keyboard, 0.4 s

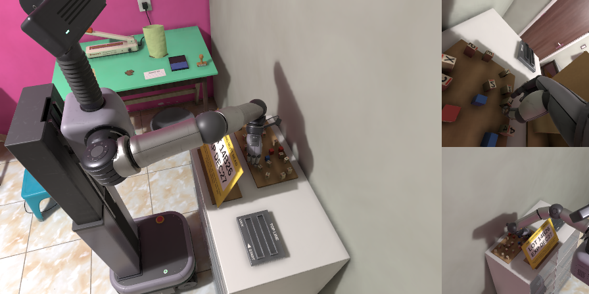R 113 863 656, 0 100 0, -12 0 -99, 13, tips 13 21 104, 13 57 106, 5 37 62, -9 34 55. Base. Camera 899, -1 76 65, 100 2 0

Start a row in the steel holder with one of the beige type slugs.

> f1 x11 thumb 0 4 0 index 1 -6 0
